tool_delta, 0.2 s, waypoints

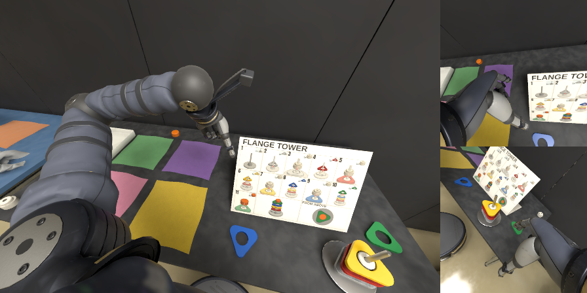R 561 365 -62, -17 98 -5, -25 1 97, 96, tips 16 -12 123, 24 106 124, 7 106 125, -10 41 66, -22 39 59. L 20 290 339, 38 92 -11, 19 -20 -96, 72, tips 15 12 123, 15 -106 124, 6 -44 74, -10 -40 66, -21 -39 59. Base. Head 30 42. Camera 588, 0 67 74, 100 0 0

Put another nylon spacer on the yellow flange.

R500500500500500500500t500500500i500500500m500500499r500500500l500500500 L466469477503502490501t500500500i500499499m500500500r500500500l500500500 B500500500
